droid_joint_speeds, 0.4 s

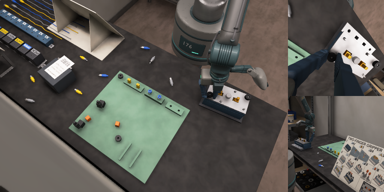R joints -23 29 118 15 34 -14, 453 215 84, -5 13 -99, -41 90 14, 23. Torso joints 220. Base. Camera 948 195 810, -41 -27 -87, -53 85 -1

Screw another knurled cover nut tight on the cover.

[-0.01, 0.00, 0.00, -0.02, 0.00, 0.02, 0.57, 0.000, 0.000, 0.000, 0.000]
